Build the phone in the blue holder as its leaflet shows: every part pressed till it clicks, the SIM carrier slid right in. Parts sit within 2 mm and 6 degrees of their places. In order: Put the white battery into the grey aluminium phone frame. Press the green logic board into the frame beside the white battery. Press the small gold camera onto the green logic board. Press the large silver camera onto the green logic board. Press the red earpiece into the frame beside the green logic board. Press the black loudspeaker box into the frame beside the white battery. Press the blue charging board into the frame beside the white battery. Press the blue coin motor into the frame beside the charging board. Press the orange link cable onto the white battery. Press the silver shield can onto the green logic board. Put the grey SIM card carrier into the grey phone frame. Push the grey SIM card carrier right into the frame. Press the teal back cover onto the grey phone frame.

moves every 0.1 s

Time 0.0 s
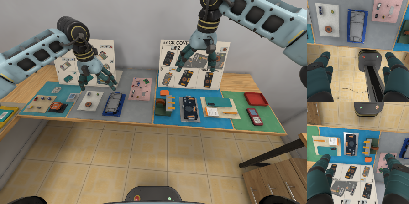C551 R541575354500600500400500499112t519434631i519566631m481566631r481434631e589535296 L441596349500600500600500501112t519566631i519434631m481434631r481566631e397553287 E500552

R500499499 L500499499
B503499496
B509495487
B519490474
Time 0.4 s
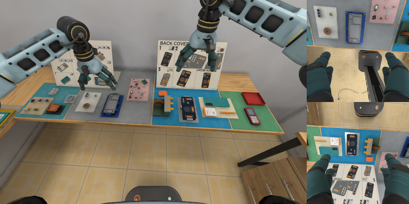C551 R541574355501600500400501499112t519434631i519566631m481566631r481434631e589535297 L441596350501600500600499501112t519566631i519434631m481434631r481566631e398553286 E500552

R504502501 B528484461
B535480450
B541476442
B545474436
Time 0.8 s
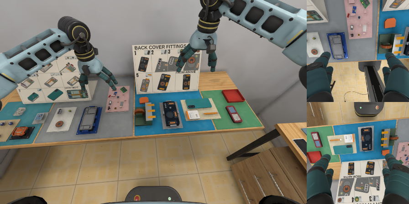C551 R542575355500600500400500499112t519434631i519566631m481566631r481434631e589535296 L441596349500600500600500501112t519566631i519434631m481434631r481566631e398553287 E500552

B547472433
B547472432
L501499497 B546472435
B542475439
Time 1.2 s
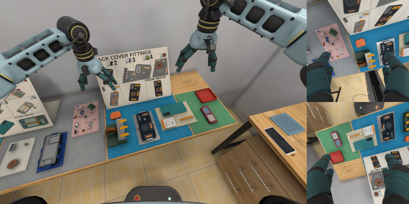C552 R541575354500600500400500499112t519434631i519566631m481566631r481434631e586535295 L441596349500600500600500501112t519566631i519434631m481434631r481566631e395553281 E500552

B537478447
B531483456
B523487468
B513493481
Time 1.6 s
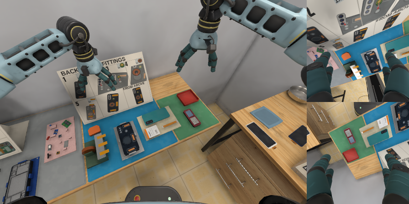C552 R541575353500600500400500499112t519434631i519566631m481566631r481434631e587535294 L441596348500600500600500501112t519566631i519434631m481434631r481566631e395553284 E500552

hold
hold
hold
hold
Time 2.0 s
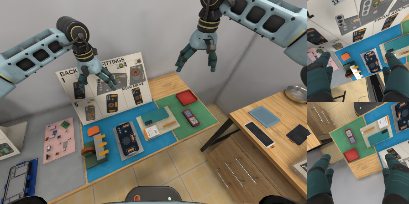C551 R541574354500600500400500499112t519434631i519566631m481566631r481434631e590535297 L441596349500600500600500501112t519566631i519434631m481434631r481566631e398553287 E500552

R502502502
hold
hold
hold
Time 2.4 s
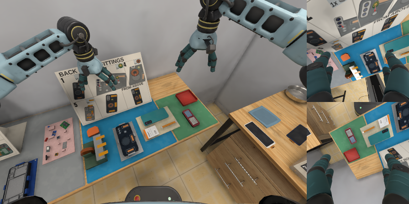C552 R541575354500600500400500499112t519434631i519566631m481566631r481434631e589535296 L441596349500600500600500501112t519566631i519434631m481434631r481566631e397553286 E500552

hold
E511501
E535502
E568504
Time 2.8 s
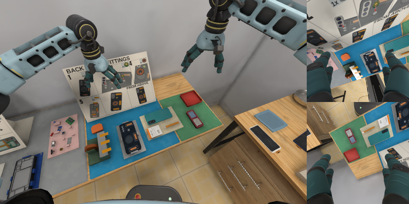C552 R547575352500600500400500503112t519434631i519566631m481566631r481434631e592535292 L446596351500600500600500497112t519566631i519434631m481434631r481566631e400553291 E502552

E600506
E625507
E638508
E637508
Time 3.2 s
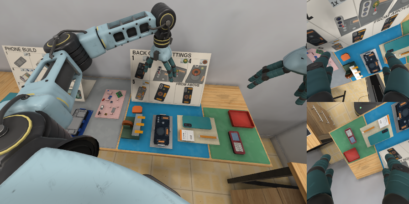C553 R604574311500600500417500556112t519434631i519566631m481566631r481434631e610534236 L518595363500600500583500444112t519566631i519434631m481434631r481566631e447553336 E534554

E622508
E595506
E559504
hold
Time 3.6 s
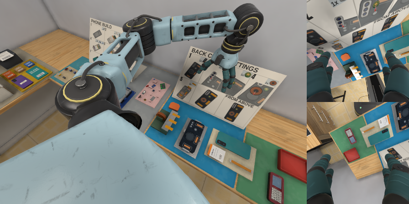C555 R626574266500600500445500583112t519434631i519566631m481566631r481434631e603534194 L567595347500600500555500417112t519566631i519434631m481434631r481566631e491552349 E557555

R499500499
hold
hold
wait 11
L499502496500498500500t500495500i500505500m500505500r500495500
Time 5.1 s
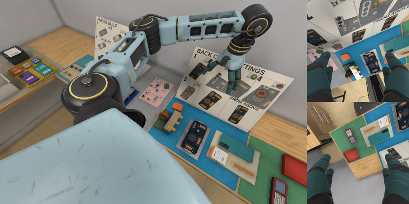C555 R627574263500600500446500584112t519434631i519566631m481566631r481434631e602534192 L569595345500600500554500416112t519566631i519434631m481434631r481566631e493552350 E558555

L500504493500494500500t500488500i500512500m500512500r500488500
L500509487500489500500t500488500i500512500m500512500r500488500
L501513481500484500500t500489500i500511500m500511500r500489500
L501519473500477500500t500489500i500511500m500511500r500489500
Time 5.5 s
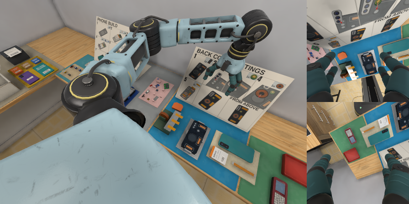C555 R627574263500600500446500584112t519434631i519566631m481566631r481434631e602534192 L569598342500600500563500422091t519553631i519446631m481446631r481554631e494554349 E558555

L502523467500471500500t500489496i500511498m500511498r500489498
L503527463500467500500t500489490i500511493m500511493r500489493
L503528461500465500500t500487485i500512487m500512487r500488487
L503530459500464500500t500494492i500506491m500506491r500494491
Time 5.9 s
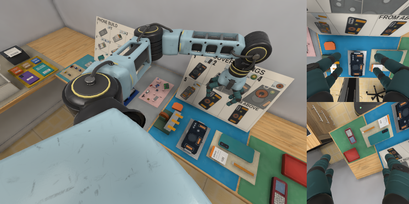C555 R627574263500600500446500584112t519434631i519566631m481566631r481434631e602534192 L571606331500600500585500447067t519541625i519457628m481457628r481543628e497558348 E558555

L502530459500464500500t500494493i500505492m500505492r500495492
L502530459500464499500t500500499i500503498m500503498r500497498
L502529460500464499500t500496498i500507499m500507499r500493499
L502528459500464499500t500499499i500504497m500504497r500496497
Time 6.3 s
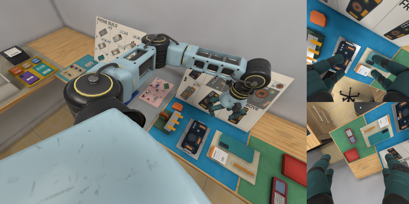C555 R627574263500600500446500584112t519434631i519566631m481566631r481434631e602534192 L572618315500600501600500494053t519534617i519465620m481465620r481535620e501564345 E558555

L503525459499463500500t500494498i500508498m500508498r500492498
L503522459499463500500t500490496i500515495m500515495r500485495
L503520459500463500500t500501500i500499498m500499498r500501498
L503517459500463500500
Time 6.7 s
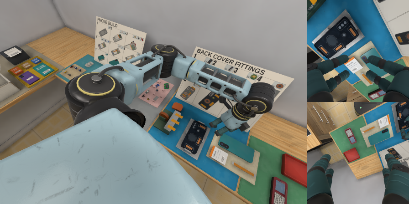C555 R627574263500600500446500584112t519434631i519566631m481566631r481434631e602534192 L573627301500600500592500538035t519526614i519476616m481476616r481524616e508570340 E558555

L502515459500463500500
L502515462500465499500
L502515466500468499500
L501518473499475499500
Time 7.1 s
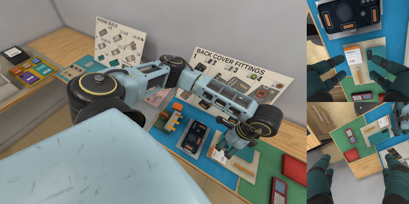C555 R627574263500600500446500584112t519434631i519566631m481566631r481434631e602534192 L575632287500600501568500574048t519532616i519468616m481468616r481532616e514575334 E558555

L501520481499483500500
L500519490500491500500
L499514496
hold
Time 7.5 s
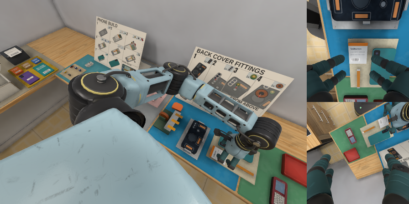C555 R627574263500600500446500584112t519434631i519566631m481566631r481434631e602534192 L575639282499600500555500583049t519532616i519468616m481468616r481532616e516579330 E558555

hold
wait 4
L498499500
hold
hold
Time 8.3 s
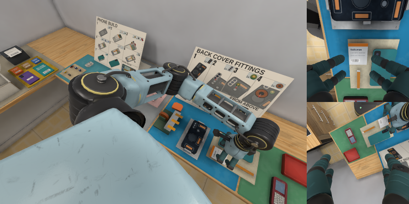C555 R627574263500600500446500584112t519434631i519566631m481566631r481434631e602534192 L575640282500600500555500583049t519532616i519468616m481468616r481532616e515579330 E558555

hold
L499504500
L499509500
L499514499
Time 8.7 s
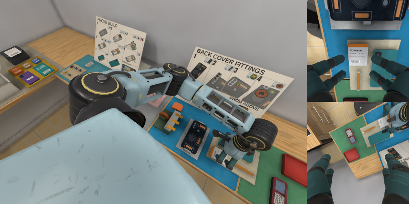C555 R627574263500600500446500584112t519434631i519566631m481566631r481434631e602534192 L575642283500600500555500583049t519532616i519468616m481468616r481532616e515580330 E558555

L499517499
L499519500
L499519500500499499500
L499516500
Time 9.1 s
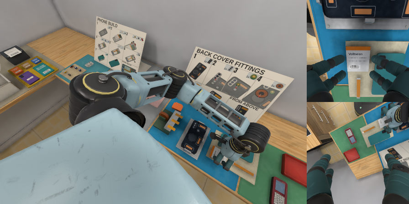C555 R627574263500600500446500584112t519434631i519566631m481566631r481434631e602534192 L575648282500600500555500584049t519532616i519468616m481468616r481532616e515582329 E558555

L499514500
L499511500
L499509499
L499507499
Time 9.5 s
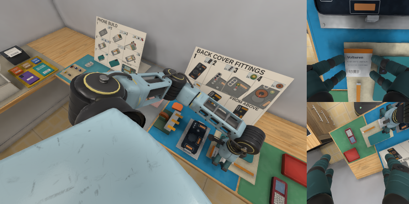C555 R627574263500600500446500584112t519434631i519566631m481566631r481434631e602534192 L575652282500600500554500584049t519532616i519468616m481468616r481532616e515584328 E558555

L499505500
L499503500
Li500505496m500505496
Lt500498499i500504499m500504499r500496499
Lt500496499i500506499m500506499r500493498
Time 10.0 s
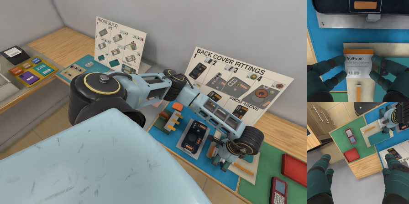C555 R627574263500600500446500584112t519434631i519566631m481566631r481434631e602534192 L575653282501600500554499584047t519533616i519469615m481469615r481532616e515585327 E558555

hold
Lt500495498i500505498m500505498r500493497
L498498500t500495498i500505498m500505498r500494498
L498493500t500496498i500506497m500506497r500493497
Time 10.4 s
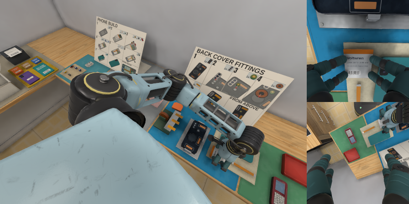C555 R627574263500600500446500584112t519434631i519566631m481566631r481434631e602534192 L575653282500600500554499584041t519529614i519472614m481472614r481529614e515584327 E558555

L498483501
L496474502500501500500
L488464507499504500500i500506498m500506498
L478459514500508500500
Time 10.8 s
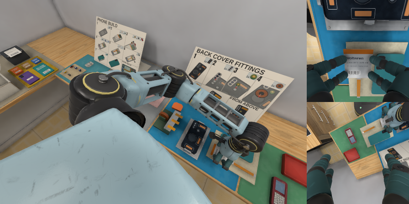C555 R627574263500600500446500584112t519434631i519566631m481566631r481434631e602534192 L574647283501600500555500583041t519529614i519472614m481472614r481529614e513582330 E558555

L464462525500513500500
L452470533500518501500
L443480539500521501500e447479538
L439488541500522501500
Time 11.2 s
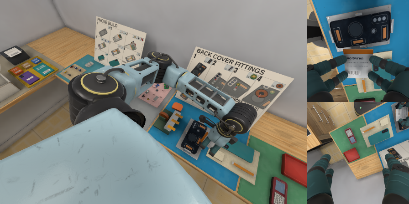C555 R627574263500600500446500584112t519434631i519566631m481566631r481434631e602534192 L559634293501600500571499571040t519529614i519472614m481472614r481529614e500575343 E558555

L438495541500522501500
L438498541500522501500
L438499541500523501500
L438500541500523501500
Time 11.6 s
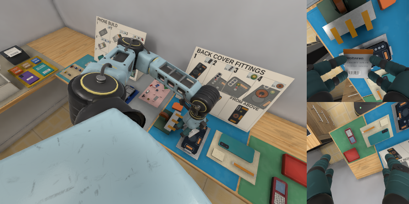C555 R627574263500600500446500584112t519434631i519566631m481566631r481434631e602534192 L540632306502600500585499552040t519529614i519472614m481472614r481529614e474567351 E558555

L438500541501523501500
L438500541501522501500
L438500541501522501500
L438500541500522501500
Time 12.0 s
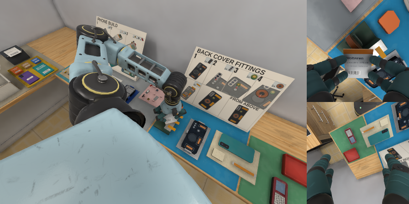C555 R627574263500600500446500584112t519434631i519566631m481566631r481434631e603534192 L516633323501600500597499523040t519529614i519472614m481472614r481529614e446556347 E558555

L439499541500522501500
L439499541501522501500e446467460
L439499540501523501500
L440500540501523500500
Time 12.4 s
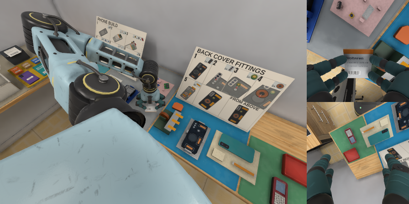C555 R627574263500600500446500584112t519434631i519566631m481566631r481434631e603534192 L494633338501600499600499496040t519529614i519472614m481472614r481529614e425543333 E558555

L439500540501523501500
L439501541501522501500e480480469
L440502540501522501500e486485475
L441505540500522500500e490492482
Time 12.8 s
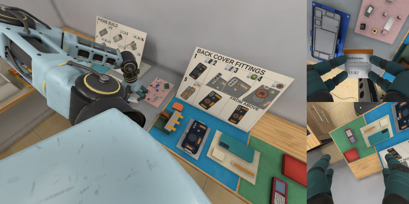C555 R627574263500600500446500584112t519434631i519566631m481566631r481434631e603534192 L473633352500600500595499469040t519529614i519472614m481472614r481529614e417536321 E558555

L445512536500521500500e495498491
L452518531501518500500e499503499
L465523522501514501500e502506506
L478524514501509501500
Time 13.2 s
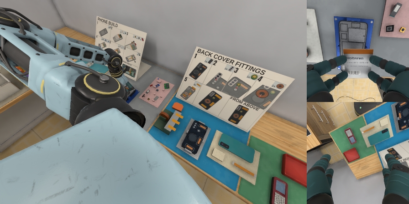C555 R627574263500600500446500584112t519434631i519566631m481566631r481434631e603534192 L455639364501600499586499449040t519529614i519472614m481472614r481529614e416536319 E558555

L490518506
hold
hold
hold
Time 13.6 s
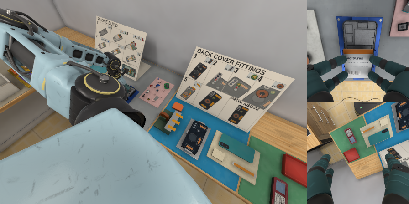C555 R627574263500600500446500584112t519434631i519566631m481566631r481434631e603534192 L453644366500600499584499446040t519529614i519472614m481472614r481529614e417537321 E558555

hold
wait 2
L501499498
hold
hold
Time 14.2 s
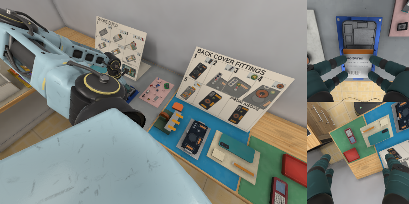C555 R627574263500600500446500584112t519434631i519566631m481566631r481434631e603534192 L453644366500600500584500446040t519529614i519472614m481472614r481529614e417537321 E558555

hold
L500503499
L500506499
hold
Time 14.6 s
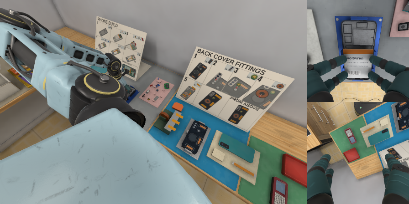C555 R627574263500600500446500584112t519434631i519566631m481566631r481434631e603534192 L453645366500600500584500446040t519529614i519472614m481472614r481529614e418538322 E558555

L499502498
hold
hold
L500499499
L500500499
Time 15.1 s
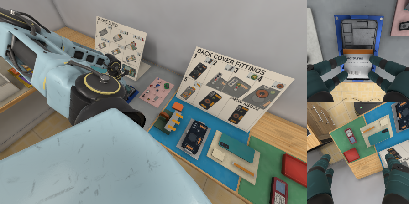C555 R627574263500600500446500584112t519434631i519566631m481566631r481434631e603534192 L453646365500600500584500446040t519529614i519472614m481472614r481529614e418538322 E558555

L500506499
L500511498
L501512498
L500508498
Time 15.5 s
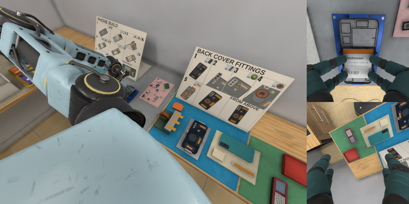C555 R627574263500600500446500584112t519434631i519566631m481566631r481434631e603534192 L453649365500600499584500446040t519529614i519472614m481472614r481529614e419539324 E558555

L500506499
L500506499
L499508499500501500500
L499510499
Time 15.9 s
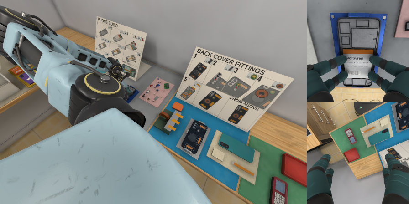C555 R627574263500600500446500584112t519434631i519566631m481566631r481434631e603534193 L453650366500600500584500446041t519529614i519472614m481472614r481528614e420540326 E558555

L499511499
L499512499
hold
L499511499
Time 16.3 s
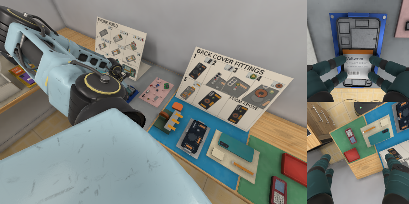C555 R627574264500600500446500584112t519434631i519566631m481566631r481434631e603534194 L453651367500600500584500445041t519528613i519471613m481471613r481528613e420540327 E558555

L499507499
L499503499
L499500499
L499498499
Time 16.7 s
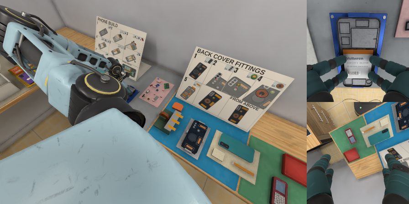C555 R627574263500600500446500584112t519434631i519566631m481566631r481434631e603534193 L453650365500600500584500445041t519529613i519472613m481472613r481529613e420539326 E558555

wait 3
Lt500497499i500504498m500504498r500495498
Lt500499500i500501500m500501500r500498500
L500498499t500502502i500498502m500498502r500502502
L500494499t500503502i500497502m500497502r500503502
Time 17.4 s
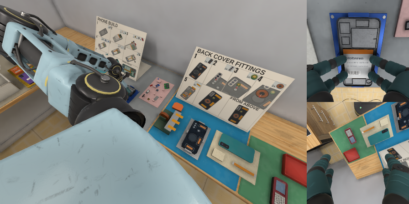C555 R627574263500600500446500584112t519434631i519566631m481566631r481434631e603534192 L453650365500600500583500445041t519529614i519472614m481472614r481529614e420539325 E558555

L501487499t500499499i500502499m500502499r500498499e495499493
L507478500500498500500t500492495i500511494m500511494r500488494
L516471503499495499500t500497496i500503496m500503496r500497496
L534473507498491499500t500498497i500501497m500501497r500499497
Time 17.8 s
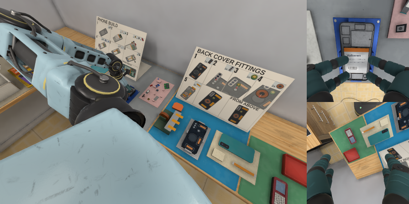C555 R627574263500600500446500584112t519434631i519566631m481566631r481434631e603534192 L455645366500600500584500446034t519526612i519476612m481476612r481524612e418538322 E558555

L552480511497487498500t500499498i500499498m500499498r500501498
L567489514496483497500t500498498
L573495516496481497500t500496498i500506497m500506497r500494497
L576498516496480496500t500499499i500501499m500501499r500499499
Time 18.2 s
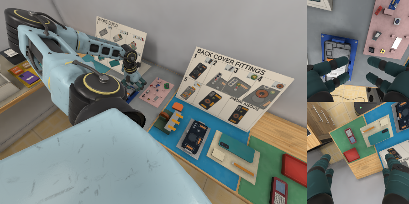C555 R627574263500600500446500584112t519434631i519566631m481566631r481434631e603534192 L477639371503600495593495464031t519524609i519476609m481476610r481524610e425543332 E558555

L576499516496480496500
L576499515497480496500
L575501515497481496500
L570506514498482496500m500499500r500501500
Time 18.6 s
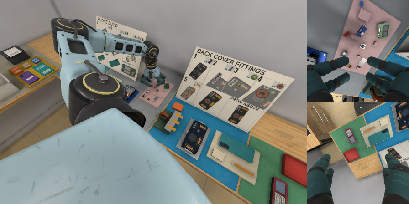C555 R627574263500600500446500584112t519434631i519566631m481566631r481434631e603534192 L504639377509599492599490488030t519523609i519477609m481477609r481523609e440552344 E558555

L561513513498484496500
L543521509499489497500e537517512
L526526505500493497500
L511523502
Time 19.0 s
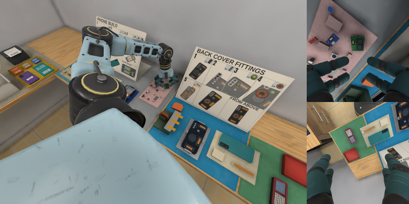C555 R627574263500600500446500584112t519434631i519566631m481566631r481434631e602534192 L521645381514599490599486504031t519524609i519477609m481476609r481524609e453560349 E558555

L503517500
L499509499
hold
L499500500501500500500
